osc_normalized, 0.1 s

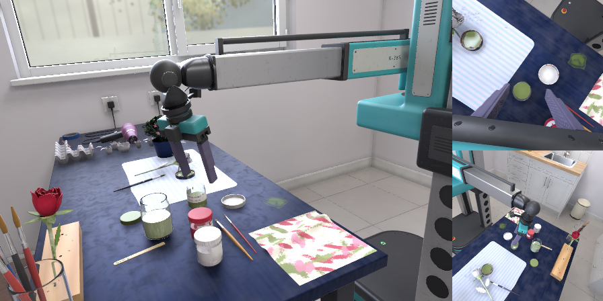R 117 794 96, 11 -22 -97, -89 -46 0, 84. Camera -620 1025 410, 87 -37 -32, -41 -91 -8

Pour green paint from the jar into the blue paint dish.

[0.016, 0.008, -0.008, -0.003, -0.006, 0.027, -0.31]
